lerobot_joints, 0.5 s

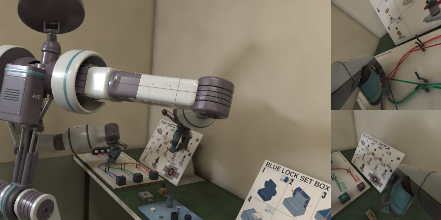R joints 90 96 -97 131 59 -40 62, 482 -390 1006, -3 32 -95, 99 -13 -8, 9, tips 24 37 133, 26 79 135, 9 54 93. L joints 43 22 -55 105 -7 -99 52, 630 70 825, -1 33 -94, -99 -15 -4, 0, tips 25 -47 133, 28 -65 135, 9 -55 80. Torso joints 540. Base. Camera -975 -980 1481, 90 41 -17, 42 -91 6
{"right_j1.pos": 89.6, "right_j2.pos": 95.8, "right_j3.pos": -97.3, "right_j4.pos": 131.0, "right_j5.pos": 58.6, "right_j6.pos": -40.2, "right_j7.pos": 62.1, "right_grip.pos": 8, "right_thumb_x.pos": 24.1, "right_thumb_y.pos": 36.9, "right_thumb_z.pos": 132.9, "right_index_x.pos": 26.2, "right_index_y.pos": 79.1, "right_index_z.pos": 134.8, "right_middle_x.pos": 8.7, "right_middle_y.pos": 54.4, "right_middle_z.pos": 92.8, "left_j1.pos": 42.6, "left_j2.pos": 21.6, "left_j3.pos": -55.1, "left_j4.pos": 104.8, "left_j5.pos": -7.2, "left_j6.pos": -99.3, "left_j7.pos": 52.1, "left_grip.pos": 0, "left_thumb_x.pos": 24.8, "left_thumb_y.pos": -47.1, "left_thumb_z.pos": 132.6, "left_index_x.pos": 28.2, "left_index_y.pos": -65.1, "left_index_z.pos": 135.3, "left_middle_x.pos": 8.8, "left_middle_y.pos": -54.6, "left_middle_z.pos": 80.2, "t1.pos": 540.2, "forward.pos": 0.0, "left.pos": 0.0, "turn_left.pos": 0.0}

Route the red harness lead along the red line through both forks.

{"right_j1.pos": 89.6, "right_j2.pos": 95.8, "right_j3.pos": -97.3, "right_j4.pos": 131.0, "right_j5.pos": 58.6, "right_j6.pos": -40.2, "right_j7.pos": 62.1, "right_grip.pos": 8, "right_thumb_x.pos": 24.2, "right_thumb_y.pos": 36.4, "right_thumb_z.pos": 133.0, "right_index_x.pos": 26.2, "right_index_y.pos": 78.5, "right_index_z.pos": 134.9, "right_middle_x.pos": 8.7, "right_middle_y.pos": 54.9, "right_middle_z.pos": 92.7, "left_j1.pos": 42.4, "left_j2.pos": 22.3, "left_j3.pos": -53.9, "left_j4.pos": 107.2, "left_j5.pos": -5.9, "left_j6.pos": -98.6, "left_j7.pos": 51.6, "left_grip.pos": 0, "left_thumb_x.pos": 25.1, "left_thumb_y.pos": -54.0, "left_thumb_z.pos": 129.4, "left_index_x.pos": 29.5, "left_index_y.pos": -57.6, "left_index_z.pos": 131.0, "left_middle_x.pos": 8.8, "left_middle_y.pos": -55.9, "left_middle_z.pos": 78.7, "t1.pos": 540.2, "forward.pos": 0.0, "left.pos": 0.0, "turn_left.pos": 0.0}
